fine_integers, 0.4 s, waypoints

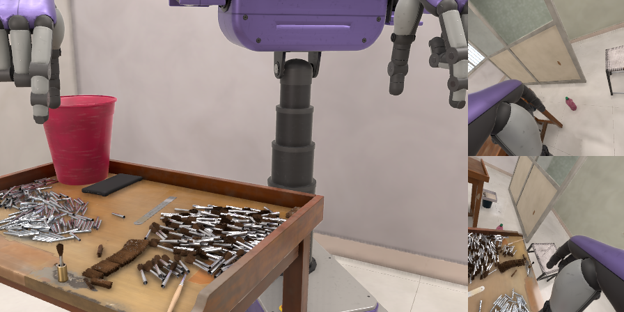R 574 -724 252, 1 3 -100, 100 -3 1, 98, tips 27 -5 218, 26 161 219, 11 76 130, -17 71 116, -37 69 104. L 756 -68 278, 0 -4 -100, -100 1 0, 99, tips 26 5 218, 26 -165 219, 11 -76 130, -17 -70 116, -37 -68 105. Camera 1466 -625 367, -93 26 -25, 27 96 0
57401,-72390,25151,-22393,-21805,-397,9772,2663,-522,21788,2628,16123,21947,1065,7616,13033,-1709,7052,11621,-3739,6855,10436,75613,-6828,27789,21863,-22170,353,9896,2646,456,21770,2636,-16479,21936,1065,-7641,12990,-1705,-7017,11573,-3748,-6817,10454

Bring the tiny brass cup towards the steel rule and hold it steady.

61563,-73250,23236,-23229,-20327,-1529,7236,2609,1198,21805,2619,14081,21951,1064,7615,13020,-1715,7070,11597,-3716,6850,10428,73337,-15150,26529,20541,-21895,1417,7266,2646,-1414,21776,2640,-14531,21934,1068,-7639,12976,-1710,-7022,11572,-3638,-6776,10479
